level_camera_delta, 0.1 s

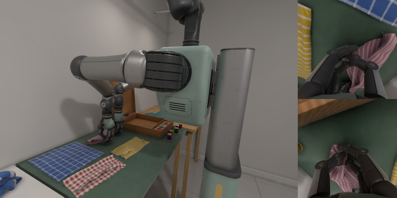R -204 420 1001, 0 100 0, 79 0 -62, 0, tips 0 -12 142, 23 -14 139, 0 3 146, -23 -12 140. L -241 418 853, 1 100 -1, -96 1 26, 0, tips 0 5 138, 23 15 138, 0 -5 148, -23 15 138. Base. Camera 437, 1 16 99, 100 -5 0

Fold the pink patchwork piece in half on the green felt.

R500502500500500500500t500524485i500500499m500480491r500496497 L500503499500500500501t500484492i500500500m500523488r500500499
